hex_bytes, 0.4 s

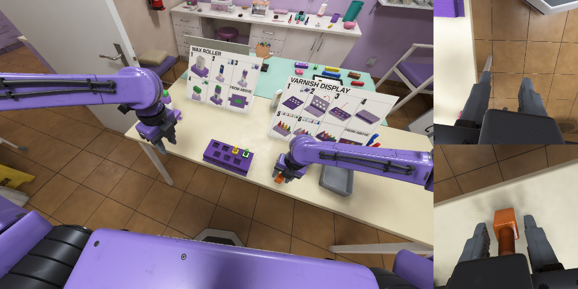R 271 595 256, 0 100 0, -88 0 47, 45. L -160 398 278, 0 100 -1, -51 -1 -86, 36. Base. Head 7 55. Camera 1439, 0 82 58, 100 0 0

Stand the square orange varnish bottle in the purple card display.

7FD80079780180080ECF08008008008008008009E0800800800800800
